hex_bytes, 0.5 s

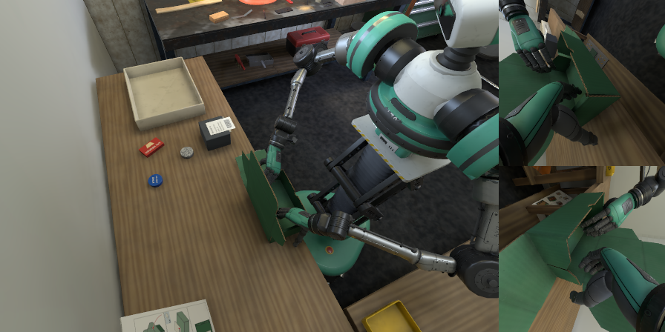R 50 787 484, -73 66 -20, 33 8 -94, 51, tips 15 13 125, 21 79 125, 4 79 125, -12 80 121, -28 82 109. L 158 831 294, -38 89 -25, 43 -7 -90, 95, tips 15 6 124, 21 -104 125, 4 -105 125, -13 -106 121, -28 -102 104. Base. Camera 867, 2 83 56, 100 -3 0

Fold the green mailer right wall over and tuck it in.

7FA6E66418B5A69B027AB8008008008008008008008008008008008008008008009137767F0727B878670F280080080080083180E7FF84980080084C801804839816800800800
